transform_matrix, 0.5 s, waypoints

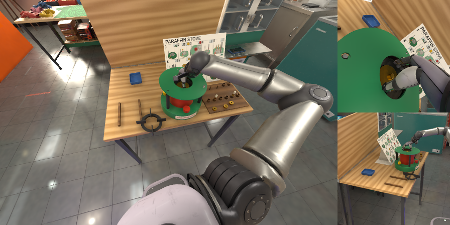R 511 -264 166, 0 1 -100, 99 -13 0, 72, tips 13 5 107, 17 89 104, 3 89 106, -10 91 102. Base. Head -22 55. Camera 117 -30 560, 53 -21 -82, -38 -93 0
matrix: 0.135 0.991 0.004 0.511 0.991 -0.135 0.006 -0.264 0.007 0.003 -1.000 0.166; gripper: 0.072; thumb: 0.013 0.005 0.107; index: 0.017 0.089 0.104; middle: 0.003 0.089 0.106; ring: -0.010 0.091 0.102
base: 0.000 0.000 0.000
head: -0.386 0.961

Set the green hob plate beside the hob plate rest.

matrix: 0.130 0.992 0.006 0.510 0.992 -0.130 0.004 -0.264 0.005 0.005 -1.000 0.175; gripper: 0.081; thumb: 0.021 -0.034 0.090; index: 0.017 0.090 0.105; middle: 0.001 0.118 0.092; ring: -0.012 0.103 0.097
head: -0.384 0.961
